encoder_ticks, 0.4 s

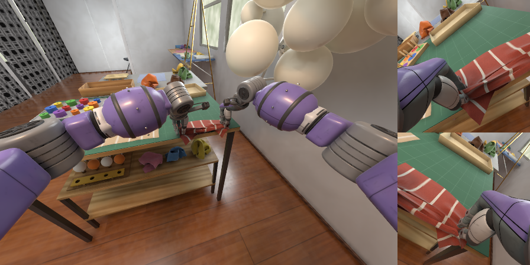R joints 116 26 -71 62 -115 61 -161, 734 -116 20, -1 4 -100, 96 29 0, 0, tips 12 41 122, 22 49 125, 5 53 125, -13 47 121. L joints 118 23 -79 82 45 -84 76, 675 66 20, 1 -3 -100, -96 -28 0, 0, tips 14 -45 122, 21 -54 127, 4 -55 124, -12 -48 122. Torso joints 247. Base. Head 0 37. Camera 219 0 362, 80 0 -60, 0 -100 0
3366,2343,1238,2756,744,2744,217,0,12,41,122,22,49,125,5,53,125,-13,47,121,3388,2305,1145,2983,2564,1092,2908,0,14,-45,122,21,-54,127,4,-55,124,-12,-48,122,247,0,0,2048,2048,2471

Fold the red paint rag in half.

3366,2343,1238,2756,744,2745,218,0,19,71,106,18,26,113,5,42,119,-13,47,121,3388,2306,1145,2984,2563,1091,2909,22,15,-25,124,21,-69,127,4,-70,125,-13,-70,123,247,0,0,2048,2049,2471
